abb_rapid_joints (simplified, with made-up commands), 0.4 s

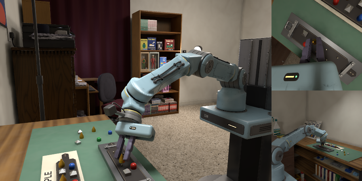R joints -25 72 -13 41 -119 -42 -43, 816 344 837, 47 49 -74, 71 -70 -2, 14. Torso joints 463. Base. Camera 965 822 1095, -37 -91 -17, -93 38 0
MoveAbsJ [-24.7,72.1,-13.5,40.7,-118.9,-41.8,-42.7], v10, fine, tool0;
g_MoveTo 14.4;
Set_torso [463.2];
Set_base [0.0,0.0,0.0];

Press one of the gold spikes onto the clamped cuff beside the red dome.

MoveAbsJ [-24.5,72.7,-13.2,40.7,-118.6,-41.3,-43.7], v20, fine, tool0;
g_MoveTo 0.3;
